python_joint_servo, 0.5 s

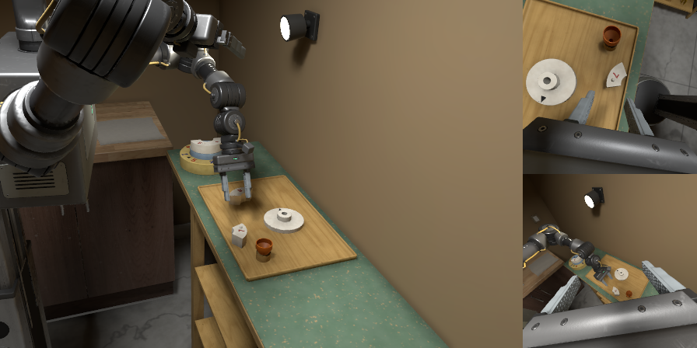R joints 146 48 -88 141 -50 4 -26, 396 -97 583, 57 66 -50, 78 -62 7, 110. L joints 87 32 -107 107 -48 -4 -100, 503 107 119, 7 -42 -90, -99 -15 0, 53. Torso joints 867. Base. Camera 254 -1030 797, 24 86 -46, 97 -23 6
right.servo_j([2.552, 0.830, -1.544, 2.461, -0.865, 0.072, -0.458])
right.gripper.move(0.110)
left.servo_j([1.524, 0.562, -1.863, 1.866, -0.838, -0.068, -1.742])
left.gripper.move(0.053)
torso.move(0.867)
base.move(0.000, 0.000, 0.000)

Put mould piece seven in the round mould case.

right.servo_j([2.552, 0.828, -1.544, 2.460, -0.865, 0.072, -0.456])
left.servo_j([1.503, 0.375, -1.891, 1.674, -0.836, 0.092, -2.023])
